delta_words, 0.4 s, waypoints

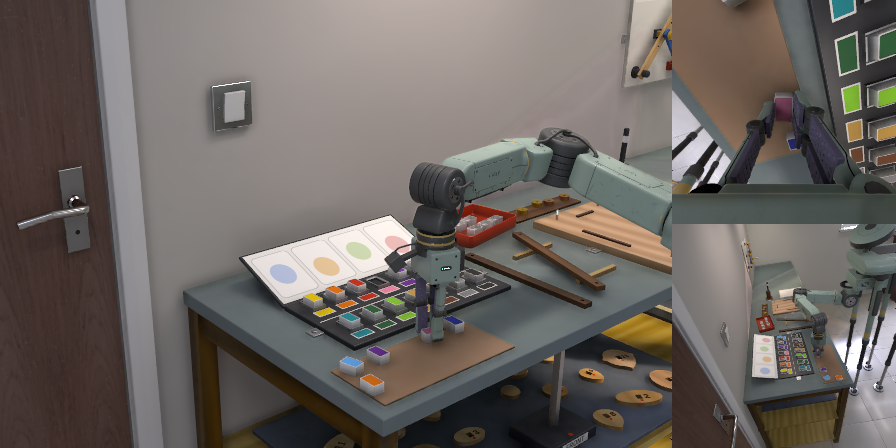R 159 664 1324, 0 100 0, -32 0 95, 21. Base. Camera 685, 0 34 94, 100 1 0

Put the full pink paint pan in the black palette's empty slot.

R left 2 up 30 away 4 cw 1 close 10 B500500500
